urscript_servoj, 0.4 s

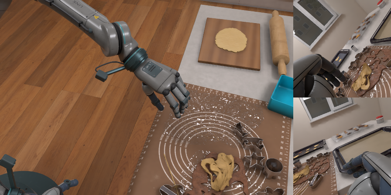R joints 161 93 20 140 15 58 -61, 538 -213 82, 61 61 -50, 72 -69 4, 93, tips 15 -10 122, 21 103 119, 4 105 123, -13 105 119, -28 101 98. L joints 142 10 31 78 -27 -18 1, 704 17 147, 35 -7 -93, -78 53 -33, 45, tips 15 -18 122, 21 -78 123, 4 -77 123, -12 -78 120, -27 -79 107. Torso joints 526. Camera 712 -517 732, -8 70 -71, 99 11 -1
servoj([2.8037, 1.6297, 0.3507, 2.4392, 0.2652, 1.0114, -1.0597]) # right
rq_move(0) # right
set_thumb([0.015, -0.010, 0.122]) # right
set_index([0.021, 0.103, 0.119]) # right
set_middle([0.004, 0.105, 0.123]) # right
set_ring([-0.013, 0.105, 0.119]) # right
set_little([-0.028, 0.101, 0.098]) # right
servoj([2.4742, 0.1778, 0.5332, 1.3694, -0.4758, -0.3169, 0.0193]) # left
rq_move(132) # left
set_thumb([0.015, -0.018, 0.122]) # left
set_index([0.021, -0.078, 0.123]) # left
set_middle([0.004, -0.077, 0.123]) # left
set_ring([-0.012, -0.078, 0.120]) # left
set_little([-0.027, -0.079, 0.107]) # left
set_torso([0.526])

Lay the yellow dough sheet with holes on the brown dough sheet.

servoj([2.8038, 1.6290, 0.3509, 2.4394, 0.2651, 1.0129, -1.0598]) # right
servoj([2.4788, 0.1816, 0.5348, 1.3679, -0.4722, -0.3407, 0.0212]) # left
set_index([0.021, -0.077, 0.123]) # left
